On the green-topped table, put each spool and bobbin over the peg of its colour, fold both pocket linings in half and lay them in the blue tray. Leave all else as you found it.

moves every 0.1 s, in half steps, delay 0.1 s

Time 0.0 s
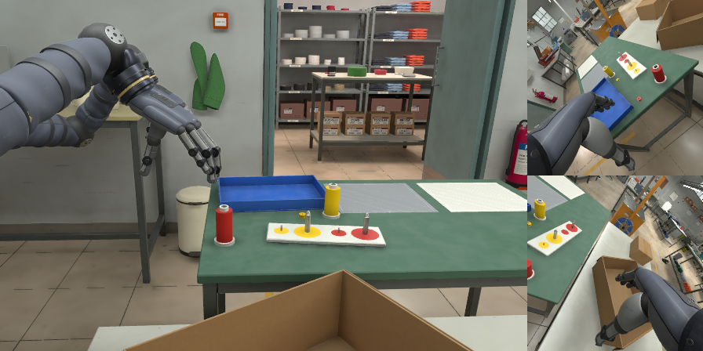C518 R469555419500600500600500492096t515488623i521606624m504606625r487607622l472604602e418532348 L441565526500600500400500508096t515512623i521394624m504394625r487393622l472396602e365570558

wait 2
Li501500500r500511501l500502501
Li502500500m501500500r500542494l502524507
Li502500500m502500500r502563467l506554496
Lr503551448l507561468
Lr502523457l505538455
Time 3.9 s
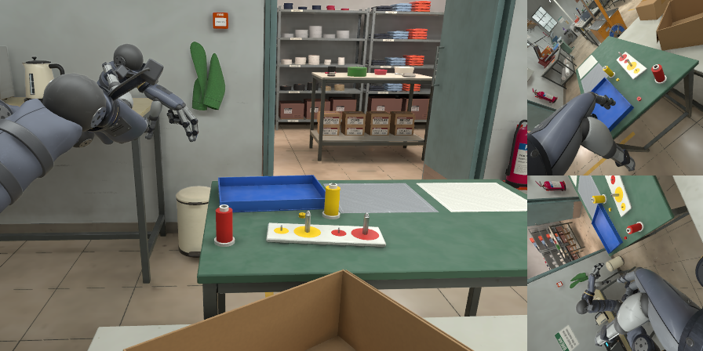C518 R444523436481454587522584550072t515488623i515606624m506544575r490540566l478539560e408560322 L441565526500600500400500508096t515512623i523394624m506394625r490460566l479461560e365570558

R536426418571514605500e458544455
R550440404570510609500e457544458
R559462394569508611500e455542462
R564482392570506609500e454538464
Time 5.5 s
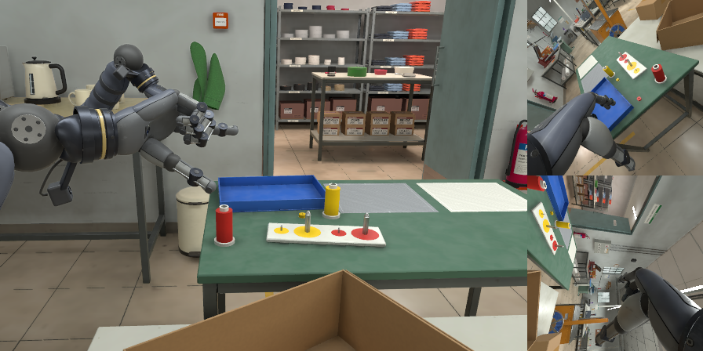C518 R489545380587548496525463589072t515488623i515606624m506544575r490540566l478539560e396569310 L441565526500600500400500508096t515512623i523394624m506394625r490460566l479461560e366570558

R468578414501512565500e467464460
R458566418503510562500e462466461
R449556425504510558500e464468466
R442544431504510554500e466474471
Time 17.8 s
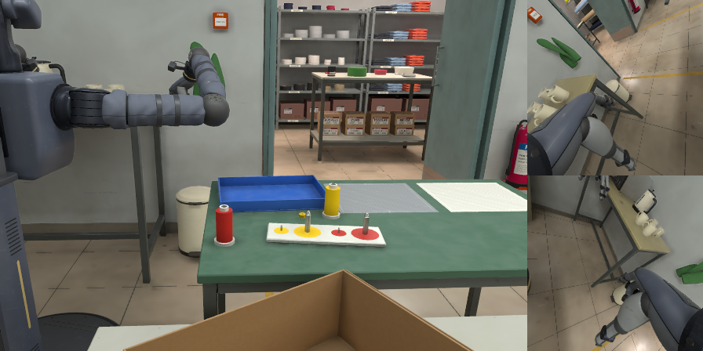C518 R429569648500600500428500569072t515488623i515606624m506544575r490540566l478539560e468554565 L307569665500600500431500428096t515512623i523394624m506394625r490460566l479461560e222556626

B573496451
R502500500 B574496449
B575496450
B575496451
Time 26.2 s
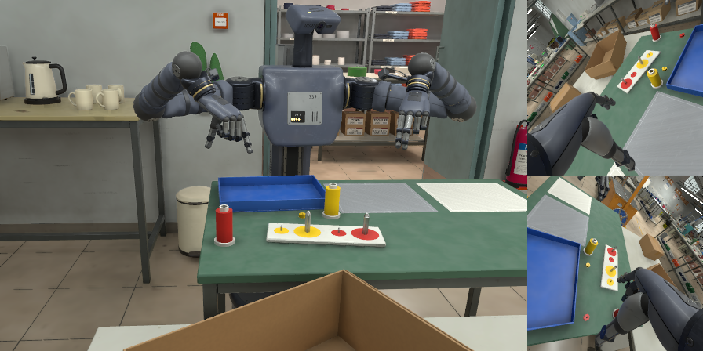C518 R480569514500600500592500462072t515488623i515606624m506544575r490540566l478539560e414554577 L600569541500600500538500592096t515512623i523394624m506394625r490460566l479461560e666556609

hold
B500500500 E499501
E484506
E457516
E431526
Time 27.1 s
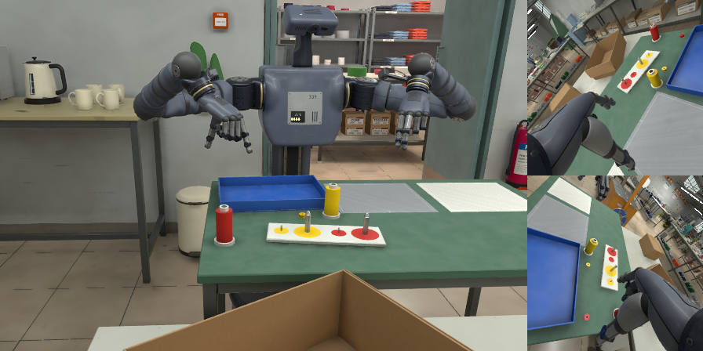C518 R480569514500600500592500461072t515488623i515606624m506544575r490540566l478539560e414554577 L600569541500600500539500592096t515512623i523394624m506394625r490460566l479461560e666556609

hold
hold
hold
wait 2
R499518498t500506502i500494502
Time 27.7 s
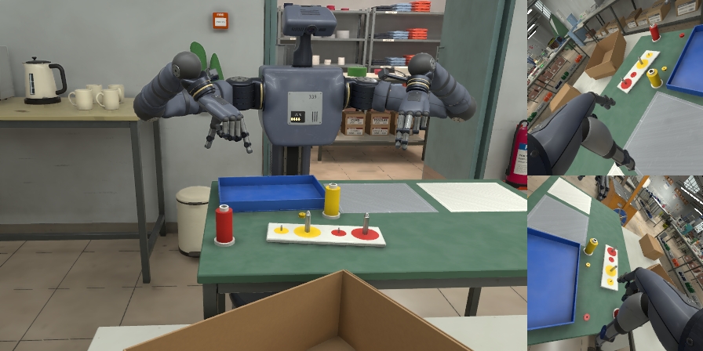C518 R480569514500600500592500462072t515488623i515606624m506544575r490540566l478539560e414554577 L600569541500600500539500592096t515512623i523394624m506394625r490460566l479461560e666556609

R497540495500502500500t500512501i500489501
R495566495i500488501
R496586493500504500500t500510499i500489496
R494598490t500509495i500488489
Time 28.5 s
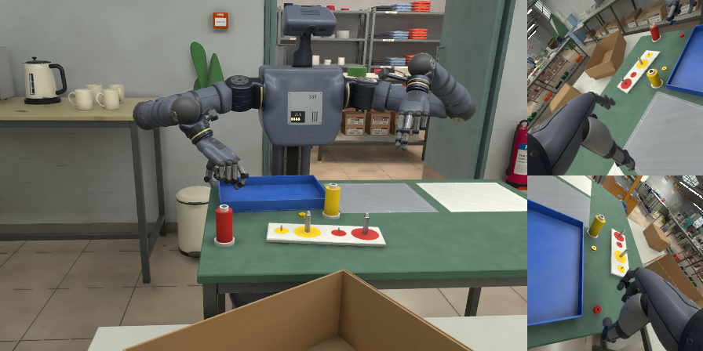C518 R478601510500600500591500458031t516514611i516576609m506544575r490540566l478539560e412564583 L600569541500600500539500592096t515512623i523394624m506394625r490460566l479461560e666556609

R499546496t499502498i500500499m500500499r500500499l501500499
R499520498t500505498i501497498m500500497r500500497l501500498
Rt500502500i500498500m500499500r501500500l501500500
R500500500m500500501r500500501
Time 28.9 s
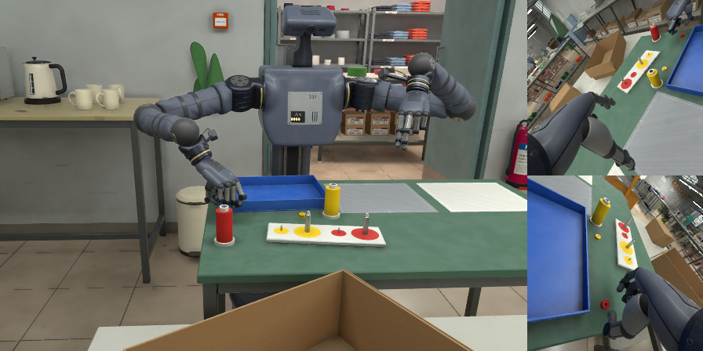C518 R478609509500600500590500457021t516521606i517571607m506544573r490540565l479539559e412565583 L600569541500600500539500592096t515512623i523394624m506394625r490460566l479461560e666556609

Rt501502500l500500501
R500502500t500501499i500498499r499500500
R500512500t500499500i500499500
R500522502t500501500i500500501
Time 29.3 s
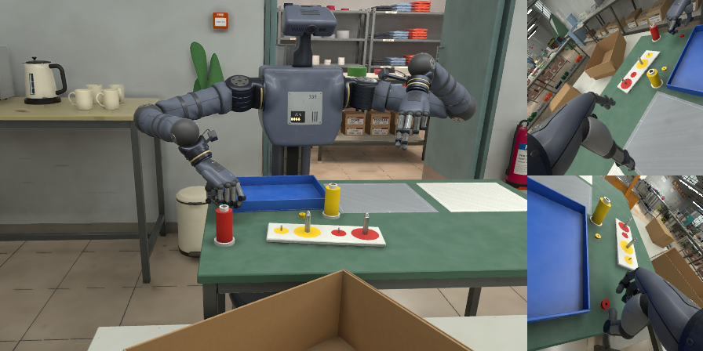C518 R478610509500600500590500457017t517524606i517569607m506544574r490540566l479539560e412565583 L600569541500600500539500592096t515512623i523394624m506394625r490460566l479461560e666556609

R500532502i500501501
R500536500t500501500
R500530500
R500520500t500504500i500495500
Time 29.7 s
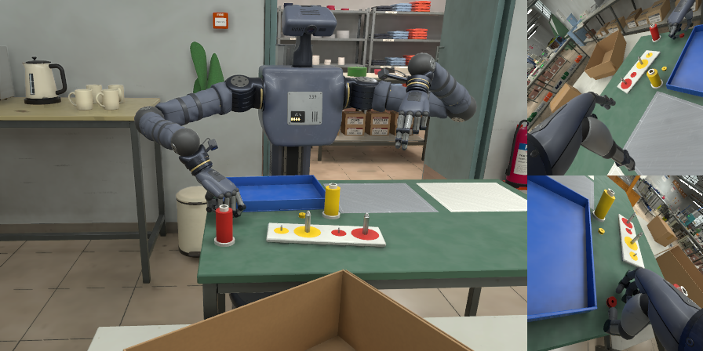C518 R478617510500600500590500457017t517524606i517570608m506544574r490540566l479539560e412567584 L600569541500600500539500592096t515512623i523394624m506394625r490460566l479461560e666556609

R500510500t501505500
R500504500i501495500
Ri501495500
Rt500501500i501495500
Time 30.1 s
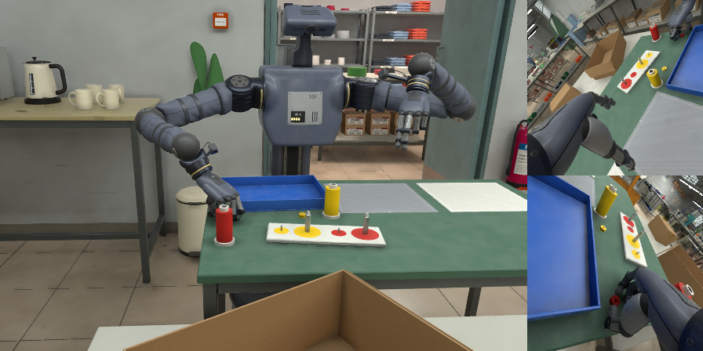C518 R478619509500600500590500457009t518529606i518564608m506544574r490540566l479539560e412568584 L600569541500600500539500592096t515512623i523394624m506394625r490460566l479461560e666556609

Rt500502500i500495500
Rt500503500i500495500
Rt500501500i500499500
Rt500501499i500497498m500500499l500500499
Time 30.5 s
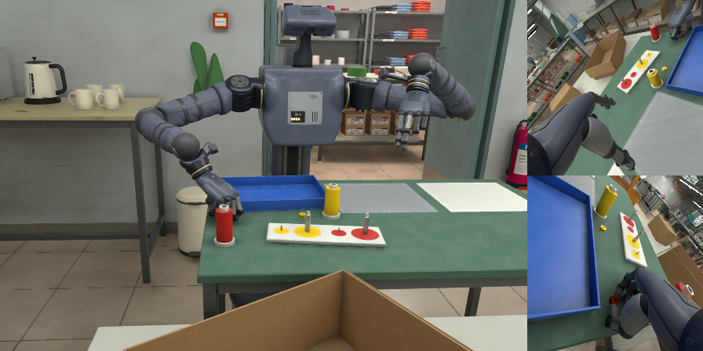C518 R478619509500600500590500457006t518531607i518561609m506544574r490540566l479539560e412568584 L600569542500600500539500592096t515512623i523394624m506394625r490460566l479461560e666556609

Rt500503498i501495497m500500497r500500497l500500497
Rt500505498i501494497l501500497
R500498500500502500500t500504498m500500497r500500497
R502482500t500505498i501493497m500500497r500500497l501501497
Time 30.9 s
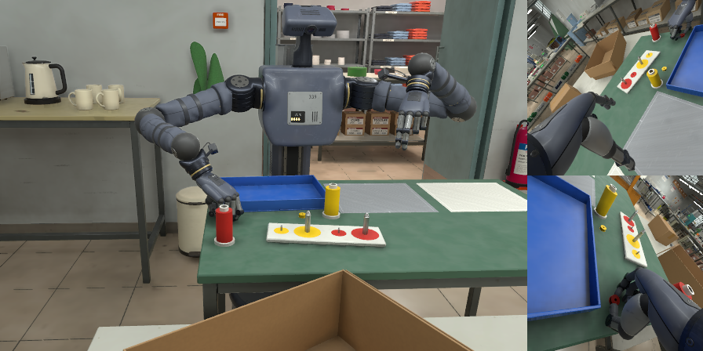C518 R478619510500600500590500457005t518532606i518560608m506544571r490540563l479539557e412568584 L600569541500600500539500592096t515512623i523394624m506394625r490460566l479461560e666556609

R507462497500502500500m500500497
R520438492500508500500m500500497r500500497
R536422488500514500500m500500497r500501497l500500498
R549420485500518500500
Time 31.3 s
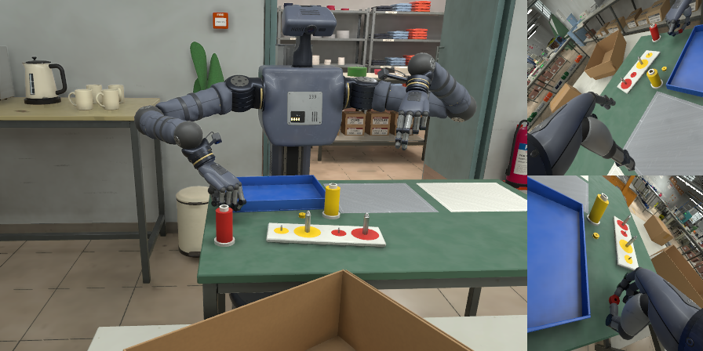C518 R482607508500600500587500451005t518532606i518560608m506544567r490540560l479540554e413565581 L600569541500600500539500592096t515512623i523394624m506394625r490460566l479461560e666556609

R560430481500522500500m500500497r500501497l500501498
R565452478500528500500
R569474477500532500500e537492455
R575488477500534500500m500501498r500501499l500501499e542494454
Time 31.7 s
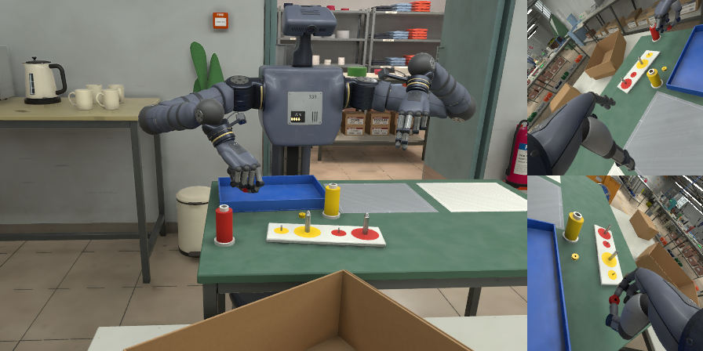C518 R495596504500600501576500435005t518532606i518560608m506544564r490541557l478541552e420563572 L600569541500600500539500592096t515512623i523394624m506394625r490460566l479461560e666556609

R580496474498534500500
R583500472500534500500
R583500472500536500500r500501499
R582500474498536500500
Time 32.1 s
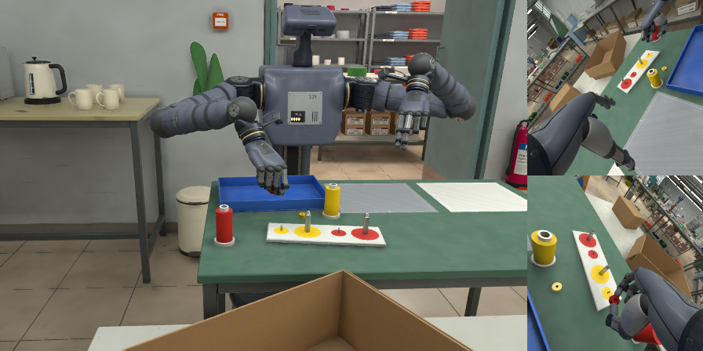C518 R513595498500600501557500418005t518532606i518560608m506545563r490542556l478542551e433564561 L600569541500600500539500592096t515512623i523394624m506394625r490460566l479461560e666556609

R580500474498534500500
R578502473500534500500
R578508475500536500500
R573518476500534500500
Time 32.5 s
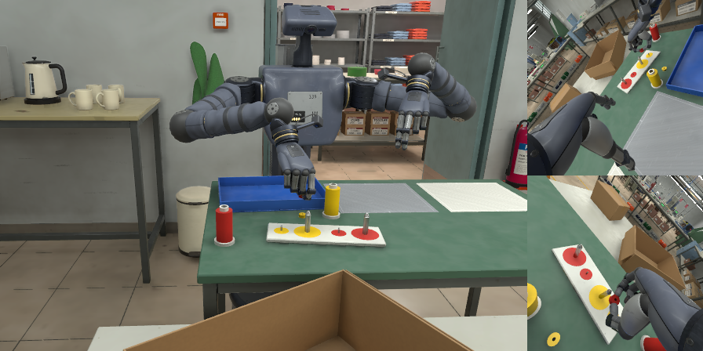C518 R530596492500600500533500406005t518532606i518560608m506545563r490542556l478542551e451564551 L600569541500600500539500592096t515512623i523394624m506394625r490460566l479461560e666556609

R569528477500532500500e584502475
R567544479498528500500
R562554480498524500500
R546552486500518500500
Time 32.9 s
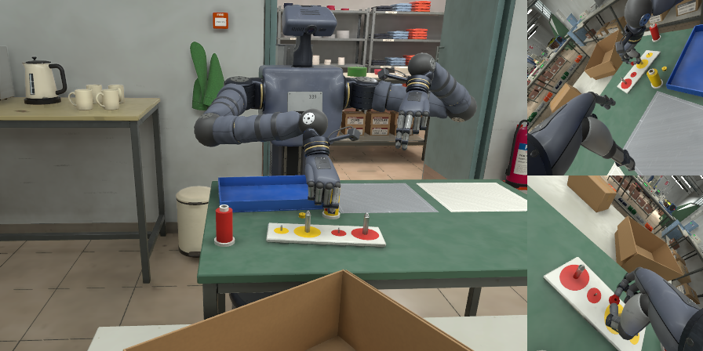C518 R545605487500600500513500401005t518532606i518560608m506545563r490542556l478542551e469567547 L600569541500600500539500592096t515512623i523394624m506394625r490460566l479461560e666556609

R529536490500510500500
R511518496498504500500
R502506500498502500500
hold
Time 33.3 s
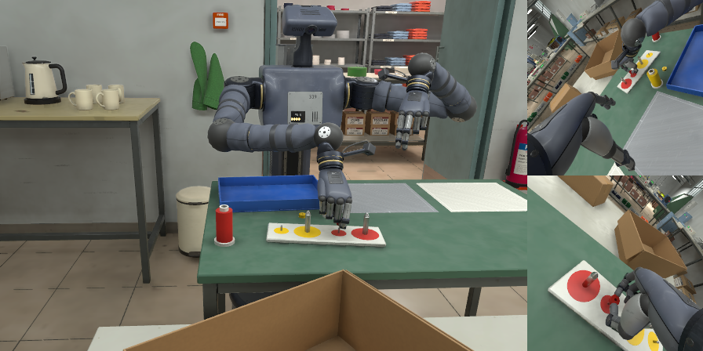C518 R549610486500600500507500400005t518532606i518560608m506545563r490542556l478542551e474569547 L600569541500600500539500592096t515512623i523394624m506394625r490460566l479461560e666556609

hold
R498506500
R496512499
R496518499
R498518500
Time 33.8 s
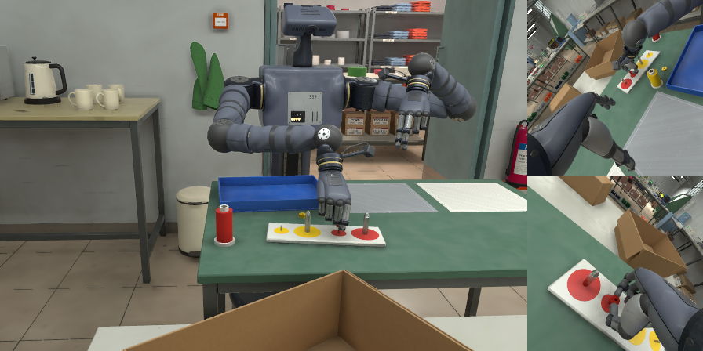C518 R548612486500600500507500400005t518532606i518560608m506545563r490542556l478542551e474570548 L600569541500600500539500592096t515512623i523394624m506394625r490460566l479461560e666556609

R500518502
R500516502
R500510500
hold
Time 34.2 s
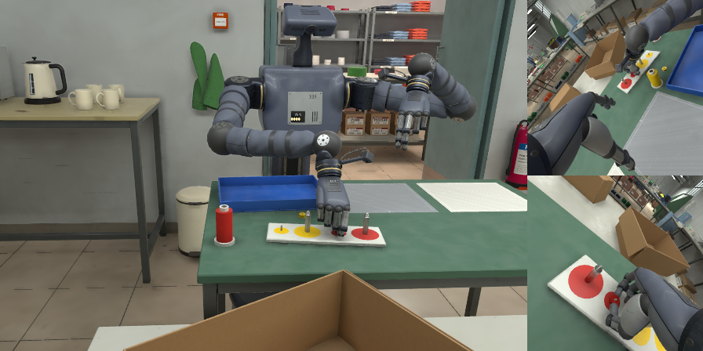C518 R548615486500600500507500400005t518532606i518560608m506545563r490542556l478542551e474572548 L600569541500600500539500592096t515512623i523394624m506394625r490460566l479461560e666556609

hold
R500500500500498500500t500504498i501494497
R500500500500496500500t500501499i500498499
Rt500499500i500501500
Rt500497500i500502500 L496500499t500496501i500507501m500504500
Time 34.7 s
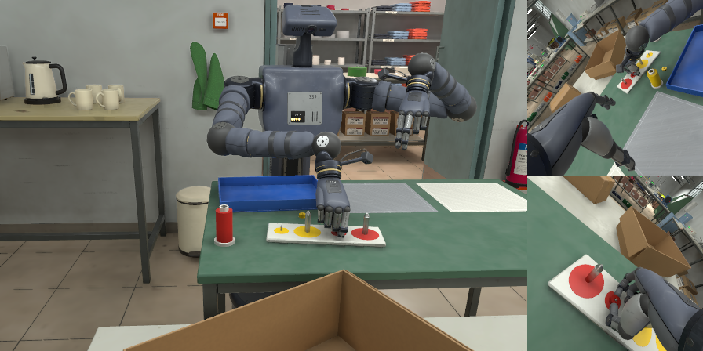C518 R548615486500600500509500400006t518532606i518561608m506545563r490542556l478542551e474572548 L600569541500600500539500592096t515512623i523394624m506394625r490460566l479461560e666556609

R500498500t500496501i500503500 L481506491t500488501i500515501m500512500
R500490500t500495501i500504500 L463516483i501514501m500512500
R498474500t499496500i499506500m500499505r500500503l501498502 L437526473500502500500t500487500i501511500m500512500
R496460501m500498507r500499504l500499502 L414532465500504500500t500488500i500510500m500512500
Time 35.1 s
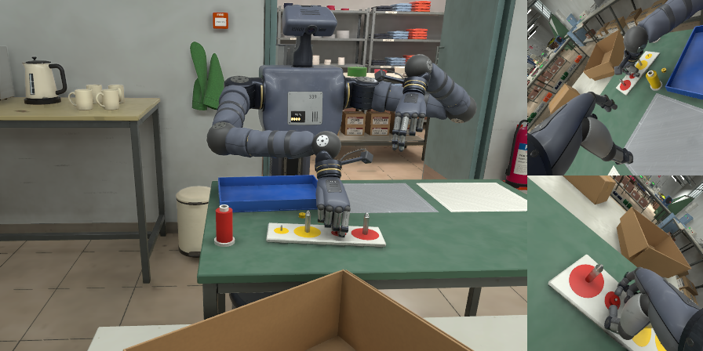C518 R548614486500600500509500400013t518527607i518565608m506545563r490542556l478542551e473571548 L594571539500600500539500592078t515501624i524409626m506405625r490460566l479461560e662558602

R477446503500496500500t499498499i499504499m500498508r500498507l500498505e477470494 L403536460t500494500i500504500m500511500
R453440505500494500500t500499500i500502500m500500506l500500504e451468499 L401536458500502500500t500494500i500504500m500505500
R428444510500490500500i500501500m500501504r500500504l500499502e426476507 L401536460498504500500t500497500i500501500m501500500
R410456514502486500500r500500502l500500502e412484516 L403536460t500493500i500504500m500501500r500500498l500500499
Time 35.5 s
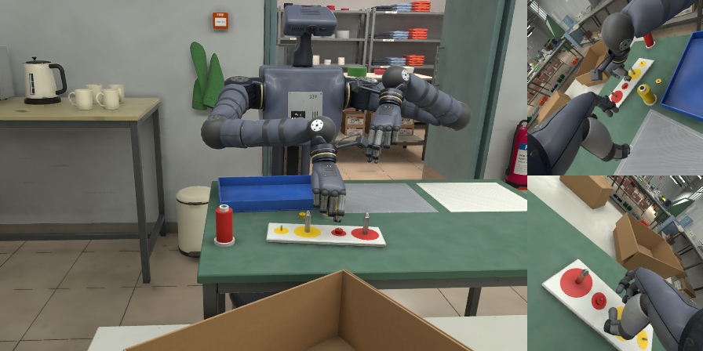C518 R542603487500600499512499401016t517525606i517570608m506543572r490540563l478540556e464565548 L574579530500600501541499591060t515491624i524416626m506416625r490460566l479461560e648561585

R400462513502486500500r500500502e404484524 L404536461500502500500t500499500i500501500r500500499
R400464513500486500500m500500501l501500502 L410534462500502500500t500495500i500503500m500505500r500500499
R403462512500486500500r500500501 L429526471t500501500i500499500m500501500r500500501l501500501
R402462514502486500500r500500501l501500501 L453518481498502501500
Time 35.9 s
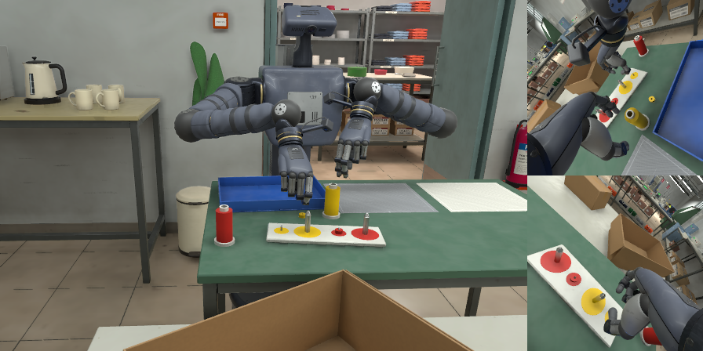C518 R520594489500600499523499403017t517524607i517570608m506544574r490540565l478540558e443562554 L554587522500600501543499590053t515487624i524419626m506419625r490460565l478461559e633564574

R404462514502486500500l500500501 L480510491
R404462514500486500500
R405464512500486500500 L500498502500500500500
R410468514502486500500e442480546 L500498502
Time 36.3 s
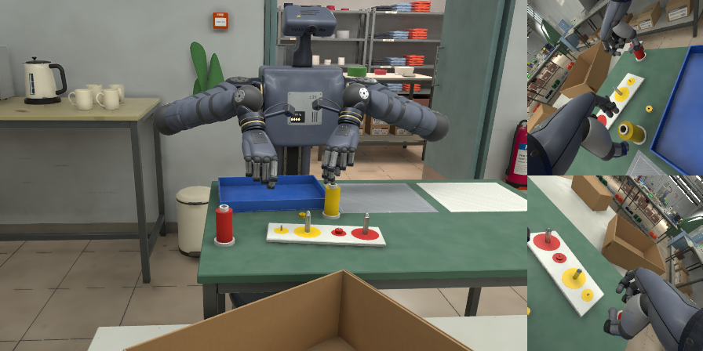C518 R499586492500600499533499406017t517524607i517570608m506544574r490540566l478540559e427560564 L550588520500600500543500590055t515488624i524418626m506418625r490460566l479461560e631565573

R432474510502490500500
R455482506500494500500
R479490501
hold
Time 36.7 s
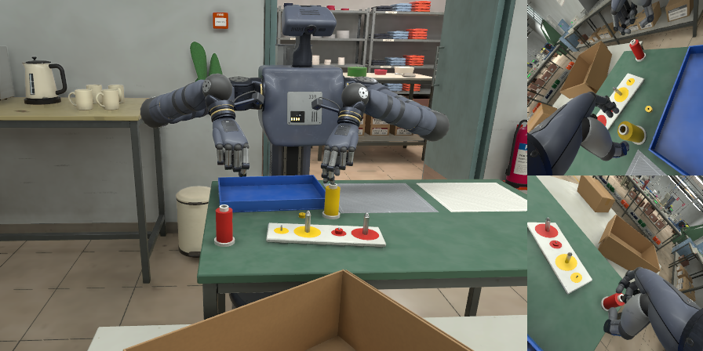C518 R486581494500600500539500408017t517524607i517570608m506544574r490540566l478540559e421557570 L549588520500600500543500590055t515488624i524418626m506418625r490460566l479461560e631565573

R498500500
hold
L500502500
L500516500
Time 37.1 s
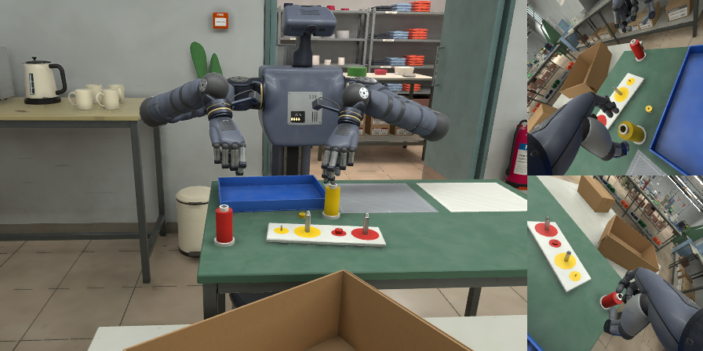C518 R485581494500600500539500408017t517524607i517570608m506544574r490540566l478540559e421557570 L549588520500600500543500590055t515488624i524418626m506418625r490460566l479461560e631565573

L500534500
L500546500
L500550500
L500542500e506516508
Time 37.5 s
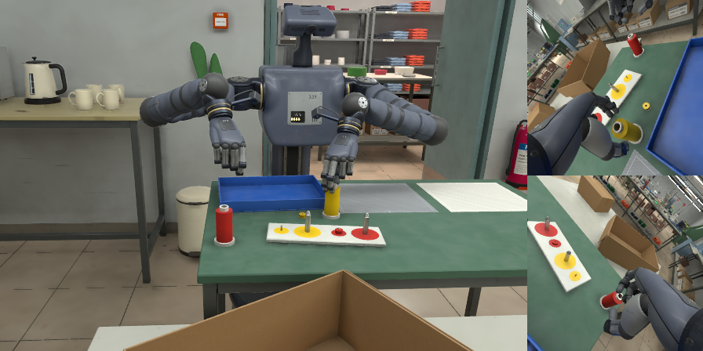C518 R486581494500600500539500408017t517524607i517570608m506544574r490540566l478540559e421557570 L549597520500600500543500590055t515488624i524418626m506418625r490460566l479461560e631570574

L502528500t500496500i500504500m500504500
L502514500t500495500i500505500m500505500
Lt500495500i500505500m500505500
L500502500t500496500i500505500m500505500
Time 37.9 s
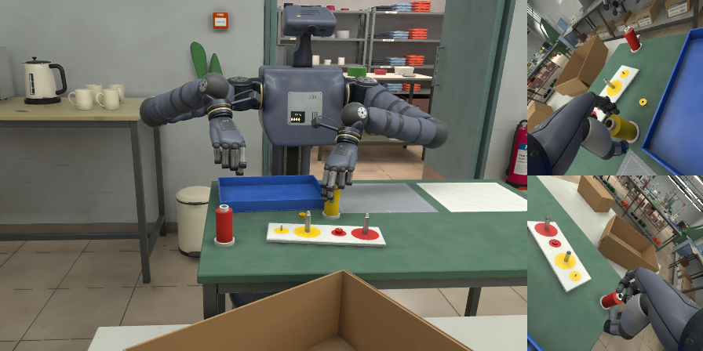C518 R486581494500600500539500408017t517524607i517570608m506544574r490540566l478540559e421557570 L550601520500600500543500590047t515484624i524422626m506422625r490460566l479461560e632571575

Lt500496500i500506500m500505500
Lt500496500i500506500m500505500
Lt500496500i500506500m500505500
Lt500496500i500506500m500505500
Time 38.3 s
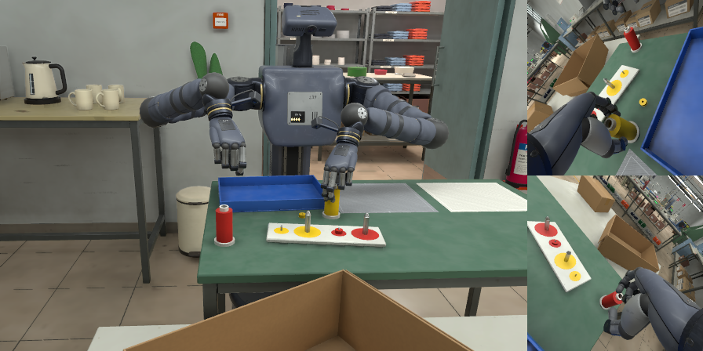C518 R486581494500600500539500408017t517524607i517570608m506544574r490540566l478540559e421557570 L550602520500600500543500590036t515480624i524429626m506429625r490460566l479461560e632571575

Lt500496500i500506500m500505500
Lt500501500i500501500m500505500
Lt500498499i500503499m500501499
Lt500492499i499504499m500502499r500500498l500500499
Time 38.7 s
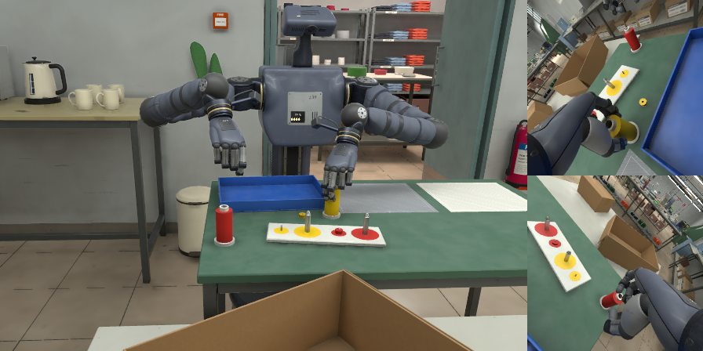C518 R486581494500600500539500408017t517524607i517570608m506544574r490540566l478540559e421557570 L550601520500600500543500590033t515481625i524432626m506433626r490460566l479461560e632571575

Lt501487498i499505499m500503499r500500497l500500497
Li499505499m500504499
Li499507498m500505498r500500497l501500497
L500496500t501489498m500506498r500500497
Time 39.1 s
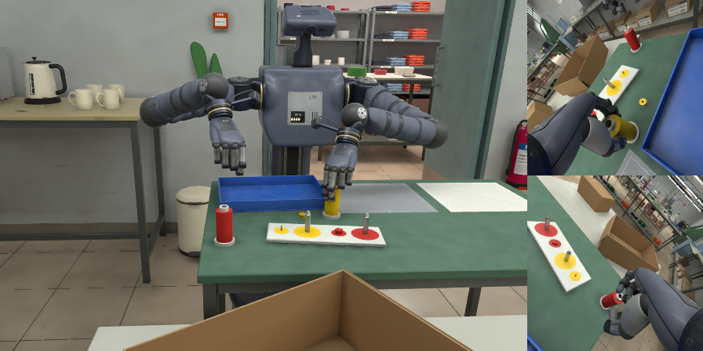C518 R486581494500600500539500408017t517524607i517570608m506544574r490540566l478540559e421557570 L550602520500600500543500590031t515478624i524432626m506432625r490460563l479461557e632571575

L498482500l501499498
L495462495t501488498r500500497l500500498
L489438479l500500498
L480422464t501487497r500499497l500500498
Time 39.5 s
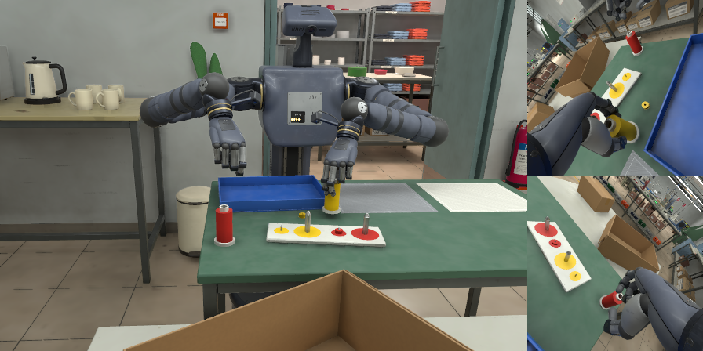C518 R486581494500600500539500408017t517524607i517570608m506544574r490540566l478540559e421557570 L548594518500600500543500590030t515478624i524433625m506432625r490460560l479460554e630567573

R500500500 L470418452l500499498
L466426445
L459450431r500499498l500499498
L453478419
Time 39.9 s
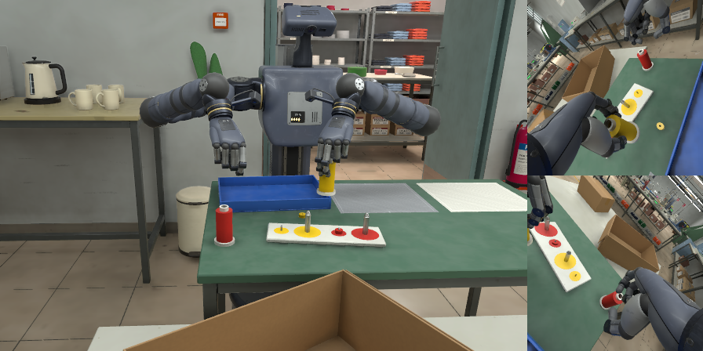C518 R486581494500600500539500408017t517524607i517570608m506544574r490540566l478540559e421557570 L541579506500600501543499590030t515478624i524433625m506432625r490459557l478459552e617558566

L450504416
L455518421r499498499l500499500
L467520441
L478516462
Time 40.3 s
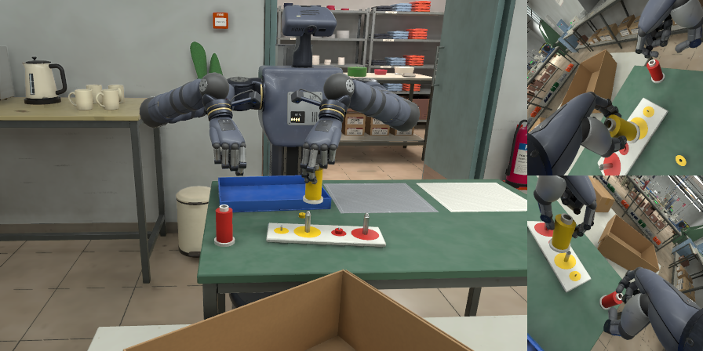C518 R485581494500600500539500408017t517524607i517570608m506544574r490540566l478540559e421557570 L532581490500600501544499590030t515478624i524433625m506432625r490457556l478458551e600555562

L490510481
hold
hold
hold
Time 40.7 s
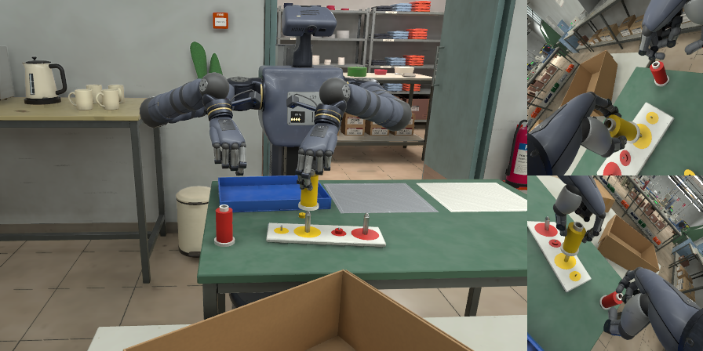C518 R486581494500600500539500408017t517524607i517570608m506544574r490540566l478540559e421557570 L530582487500600500543500590030t515478624i524433625m506432625r490457556l478458551e598555561

L500510500e504502501
L500522500e506506501
L500530500
L500536500
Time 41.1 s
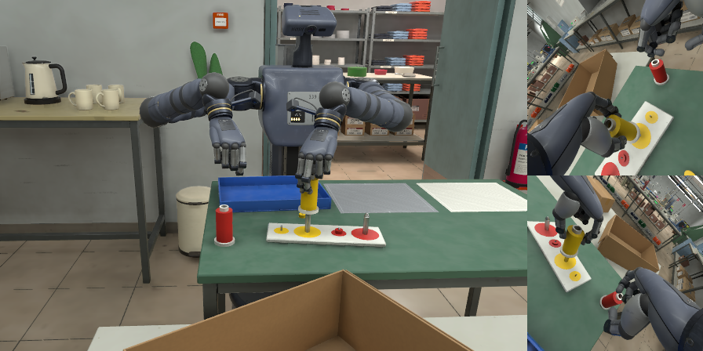C518 R486581494500600500539500408017t517524607i517570608m506544574r490540566l478540559e421557570 L530586487500600500543500590030t515478624i524433625m506432625r490457556l478458551e599556562

L500546500
L500552500
L500544500
L500532500
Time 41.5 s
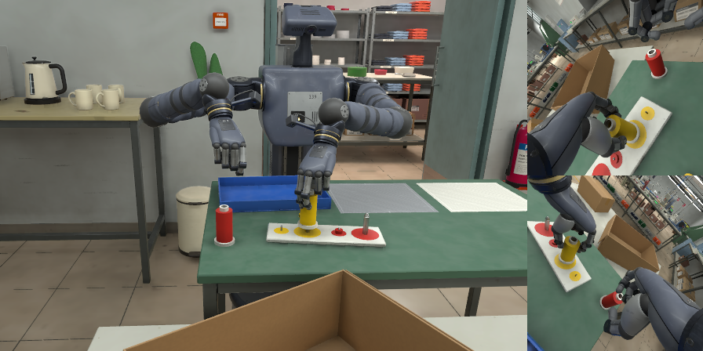C518 R486581494500600500539500408017t517524607i517570608m506544574r490540566l478540559e421557570 L530596487500600500543500590030t515478624i524433625m506432625r490457556l478458551e599562562

L500516500
hold
hold
R515510508500490500500 L500500500500498500500t501494499i500504499m500503499
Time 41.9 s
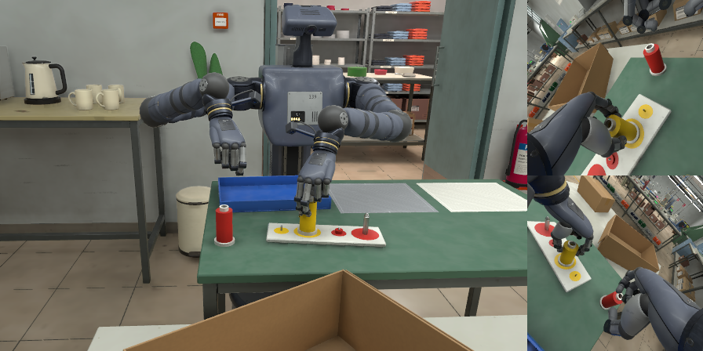C518 R486581494500600500539500408017t517524607i517570608m506544574r490540566l478540559e421557570 L530598487500600500543500590030t515478624i524433625m506432625r490457556l478458551e599563563

R531520516500480500500 L500500500500496500500t500501500i500501500m500501500
R546528523500472500500 Lt500501500i500498500m500498500
R553534527500466500500 Lt500502500i500497500m500497500
R557536528500464500500 L500496500t500503500i500496500m500496500
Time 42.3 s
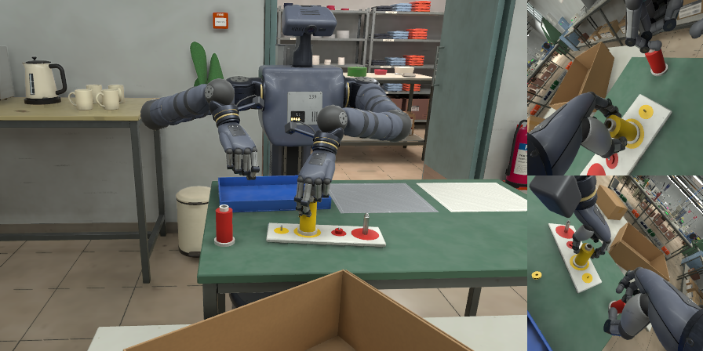C518 R494587499500600500556500417017t517524607i517570608m506544574r490540566l478540559e422560569 L530598487500600500542500591034t515480624i524431625m506430625r490457556l478458551e599563563

R557536528500464500500 L500490500t500507500i500490500m500491500r500501502l500501501
R557536528500464500500 L500474502i500490500m500491500r501503503l501502505
R557536530500464500500 L501458502m500493500r500501505l500501503
R557534528500464498500 L510442502498500500500r500501503l501502504
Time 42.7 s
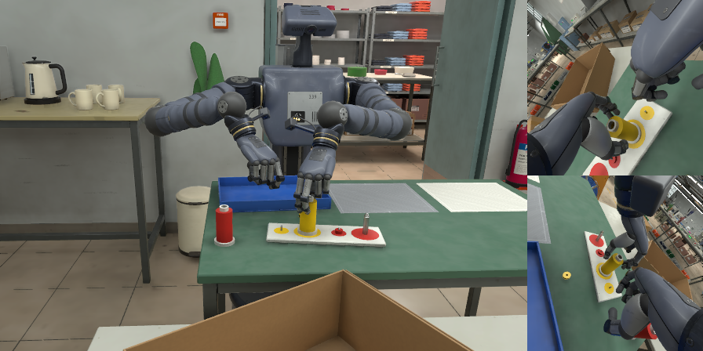C518 R507594505500600500577500436017t517524607i517570608m506544574r490540566l478540559e426564566 L530593487500600500542500591050t515486624i524421626m506421625r490459559l478460555e599561562

R557536528500464498500e522514485 L521438505496496501500r500500502l501502503
R557536528500464500500 L555452511493492503500r500500502l501501503e558482506
R557536530500464500500 L590468519489488504500r500500502e593498516
R559536528500464500500 L607480523487486503500r500500502l500500502e607508527
